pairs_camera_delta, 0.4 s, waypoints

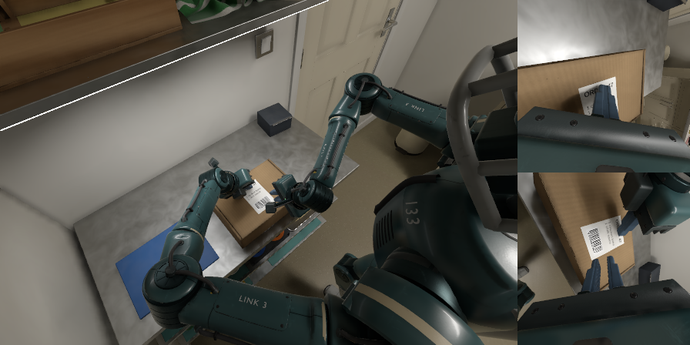R 53 71 738, -37 8 92, -50 -85 -13, 14. L -36 46 818, 40 11 91, 82 -49 -30, 0. Base. Camera 788, -2 -59 -81

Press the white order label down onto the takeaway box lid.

R: position x=+28 y=-105 z=+21 rotation rx=-6.0 ry=+3.8 rz=-2.6 grip=+31 | L: position x=+22 y=+19 z=-21 rotation rx=-0.1 ry=-0.2 rz=+0.0 | base forward=+0 left=+0 turn_left=+0.0
